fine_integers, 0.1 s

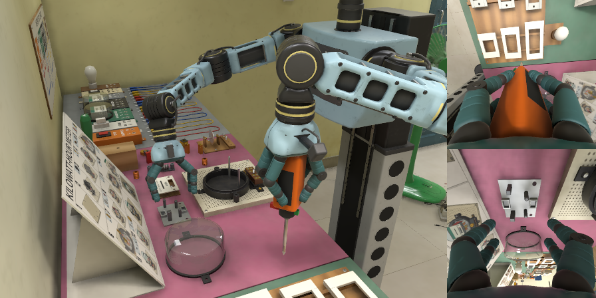R 563 51 78, 0 41 -91, -100 -1 0, 80, tips 19 -48 131, 19 48 131, -19 48 131, -19 -48 131. L 432 393 258, 0 0 -100, 100 -9 0, 19, tips 19 18 130, 19 -18 130, -19 -17 130, -19 17 130. Base. Camera 718 868 612, -30 -84 -45, -94 34 -1
56268,5064,7823,-19974,19814,4261,8024,1858,-4805,13104,1857,4839,13109,-1857,4797,13119,-1857,-4783,13140,43175,39345,25794,23136,21228,54,1941,1883,1763,13042,1857,-1798,13017,-1857,-1686,13040,-1857,1678,13043,0,0,0

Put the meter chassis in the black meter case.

56406,5320,6332,-20022,19778,4271,8018,1858,-4822,13103,1857,4865,13113,-1857,4822,13117,-1857,-4809,13138,43158,39338,25905,23135,21227,62,459,1741,-936,11695,2157,2501,9718,-1557,2521,10039,-1557,-2621,9744,10,8,5
